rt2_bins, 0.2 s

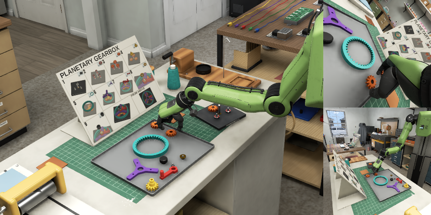R 612 -246 35, 4 -27 -96, 99 16 0, 30, tips 15 16 124, 15 78 125, 6 43 74, -10 41 66. Base. Camera 97 1214 1060, 30 -80 -52, -95 -32 -6

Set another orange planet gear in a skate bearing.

0 128 129 119 128 128 129 175 128 128 128 128 128 128 128 128 128 128 128 128 128 128 128
